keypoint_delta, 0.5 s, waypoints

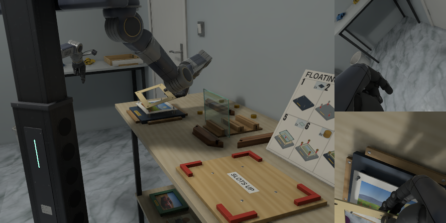R -19 358 1549, -97 22 5, 23 97 7, 0, tips 15 38 124, 26 48 125, 6 51 125, -10 43 56, -22 42 51. L -522 350 1928, 0 100 0, 17 0 -99, 25, tips 15 -19 125, 15 -75 126, 6 -43 74, -10 -40 66, -22 -39 60. Base. Camera 463, -1 28 96, 100 5 0

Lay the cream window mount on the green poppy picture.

R499515505501510494502510488t503530485i493487493m498485490r500500500l501500500 L500500500499500504501500496t500500500i500500500m500500500r500500500l500500500
